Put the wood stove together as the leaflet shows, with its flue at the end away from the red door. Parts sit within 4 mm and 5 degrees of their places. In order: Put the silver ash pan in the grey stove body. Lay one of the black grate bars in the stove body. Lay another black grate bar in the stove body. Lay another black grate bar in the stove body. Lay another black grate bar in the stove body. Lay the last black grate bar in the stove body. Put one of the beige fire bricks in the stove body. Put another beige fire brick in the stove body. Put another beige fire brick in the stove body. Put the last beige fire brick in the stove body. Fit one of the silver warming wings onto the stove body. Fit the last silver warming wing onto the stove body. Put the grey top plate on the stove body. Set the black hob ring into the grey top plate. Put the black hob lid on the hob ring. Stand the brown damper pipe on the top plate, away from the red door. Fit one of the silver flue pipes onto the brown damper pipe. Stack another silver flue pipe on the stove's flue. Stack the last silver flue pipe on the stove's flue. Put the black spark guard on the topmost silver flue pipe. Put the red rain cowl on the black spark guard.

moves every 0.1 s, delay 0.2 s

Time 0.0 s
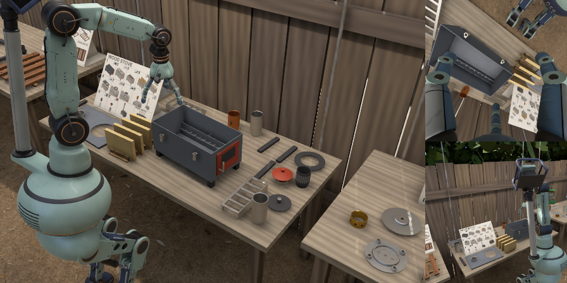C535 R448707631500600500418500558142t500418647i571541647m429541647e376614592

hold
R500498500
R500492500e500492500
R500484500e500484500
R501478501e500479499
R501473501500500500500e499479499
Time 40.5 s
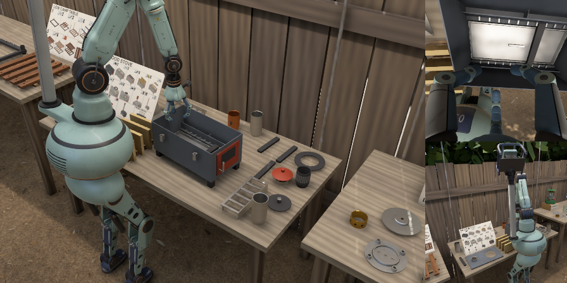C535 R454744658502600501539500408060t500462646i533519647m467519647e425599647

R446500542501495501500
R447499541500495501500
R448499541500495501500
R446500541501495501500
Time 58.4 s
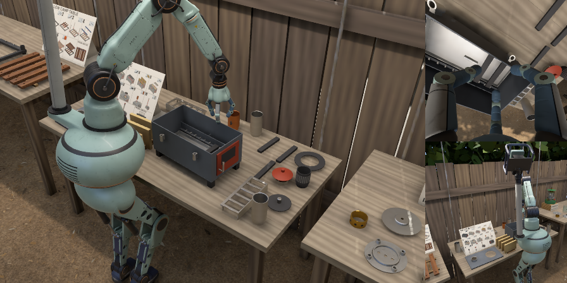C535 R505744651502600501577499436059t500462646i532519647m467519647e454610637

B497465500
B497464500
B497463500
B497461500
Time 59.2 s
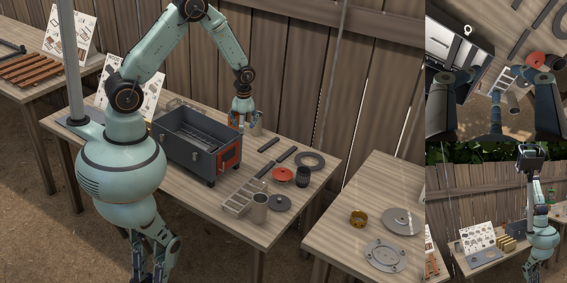C535 R529744630502600501577499436059t500462646i532519647m467519647e477610616

B497462500
B497462500
B497463500
B498465500
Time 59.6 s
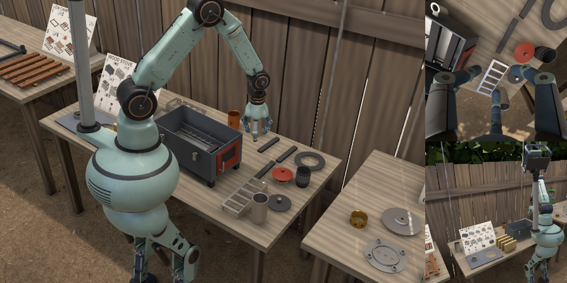C535 R542744619502600501577499436059t500462646i532519647m467519647e490610605

B498466500
B498468500
B498471500
B498473500
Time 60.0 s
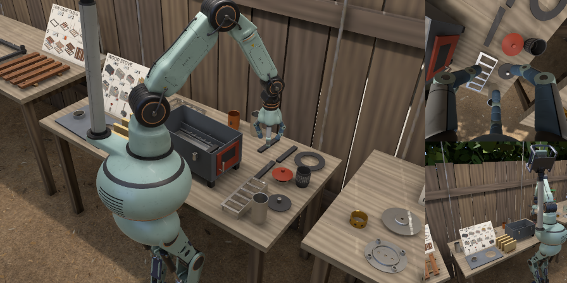C535 R553744609502600501577499436059t500462646i532519647m467519647e502610595

B498475500
B498478500
B498480500
B499483500
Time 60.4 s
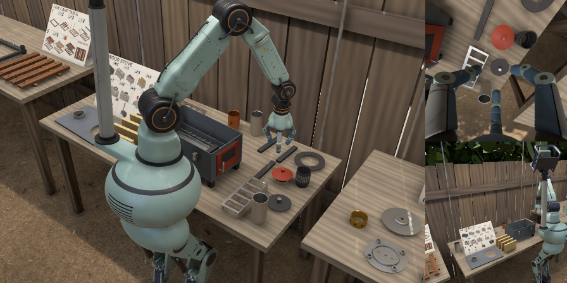C535 R562744601502600501577499436059t500462646i532519647m467519647e511610587

B499486500
B499490500
B499493500
B500496500
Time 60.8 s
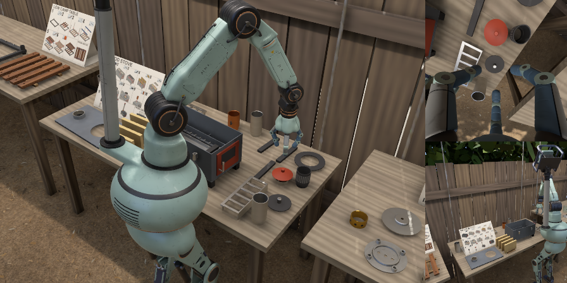C535 R567744597502600501577499436059t500462646i532519647m467519647e517610581

hold
hold
hold
hold
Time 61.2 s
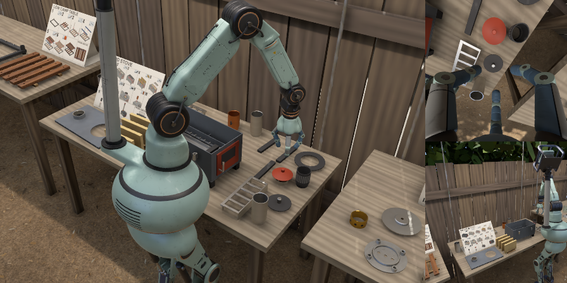C535 R568744596502600501577499436059t500462646i532519647m467519647e518610580

hold
hold
hold
R496501513
R491503527
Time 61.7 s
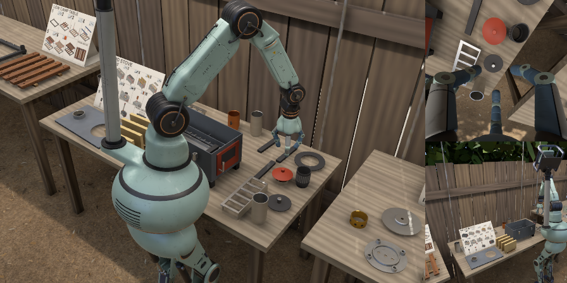C535 R568744596502600501577499436059t500462646i532519647m467519647e518610580

R486508541500499501500
R483516551
R483528552500499501500
R484539547500499501500
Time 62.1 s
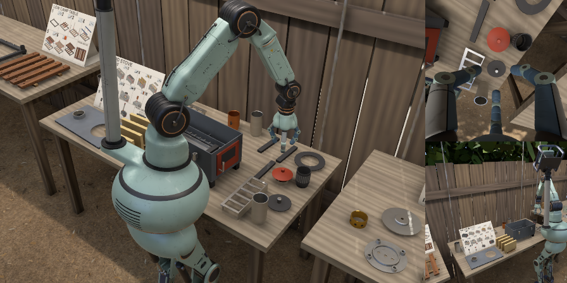C535 R565746606502600501578499437059t500462646i532519647m467519647e517612586

R488549537
R491556528501499500500
R494559518501499500500
R496557510
